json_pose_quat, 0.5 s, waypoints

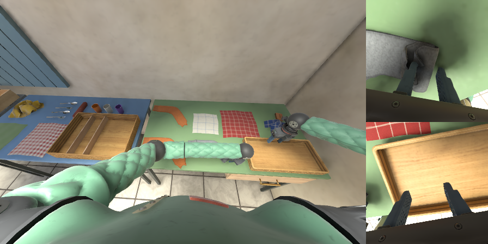R 521 -598 962, 0 0 -100, 0 -100 0, 58. L 461 -329 822, 18 12 -98, -82 -54 -22, 34. Base. Head 0 52. Camera 136 -10 1667, 61 0 -79, 0 -100 -1
{"right": {"position": [0.521, -0.598, 0.962], "rotation": [0.000, -1.000, 0.000, 0.000], "gripper": 0.058}, "left": {"position": [0.461, -0.329, 0.822], "rotation": [0.096, -0.875, 0.471, -0.051], "gripper": 0.034}, "base": [0.000, 0.000, 0.000], "head": [0.000, 0.907]}

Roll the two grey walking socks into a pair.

{"left": {"position": [0.461, -0.329, 0.820], "rotation": [0.095, -0.876, 0.470, -0.047]}, "head": [0.003, 0.907]}
